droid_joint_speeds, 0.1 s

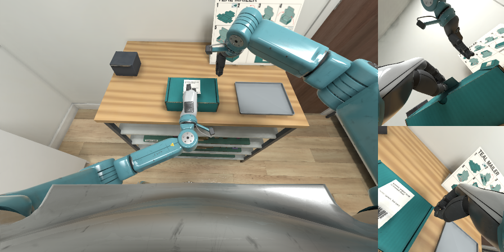R joints 80 28 -74 86 48 -80 58, 598 -129 134, -10 0 -99, 99 -2 -10, 0, tips 15 41 124, 22 51 126, 4 50 125. L joints 28 8 -67 93 -73 -67 95, 521 -16 92, 86 -7 -51, -52 -9 -85, 0, tips 15 -42 123, 21 -52 125, 4 -54 124. Torso joints 310. Base. Head 0 62. Camera 132 -1 526, 47 0 -88, 0 -100 0

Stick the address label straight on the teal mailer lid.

[-0.04, -0.59, -0.07, -0.36, -0.23, -0.09, 0.30, 1.00, 0.000, 0.000, 0.000, 0.000, 0.000, 0.000, 0.000, 0.000, 0.000, 0.00, 0.00, 0.00, 0.00, 0.00, 0.00, 0.00, 1.00, 0.000, 0.000, 0.000, 0.000, 0.000, 0.000, 0.000, 0.000, 0.000, 0.000, 0.000, 0.000, 0.00, 0.00, 0.00]
